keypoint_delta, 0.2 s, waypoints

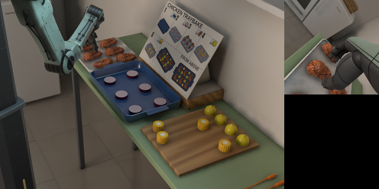R -230 981 1861, 21 97 14, -55 0 83, 65, tips 19 14 148, 31 98 150, 8 98 150, -13 48 79. Base. Camera 1900, 1 56 83, 100 -2 0

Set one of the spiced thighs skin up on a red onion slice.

R497526496501501496497500504t500500500i500499500m500500500r500500500 B500500500
